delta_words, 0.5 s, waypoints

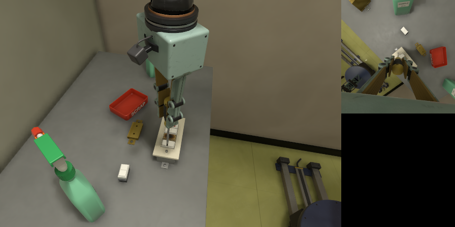R 13 387 351, 2 100 0, -53 1 85, 31. Base. Camera 631, 4 74 67, 100 -5 0

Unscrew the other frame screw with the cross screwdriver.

R left 1 away 3 cw 33 close 31
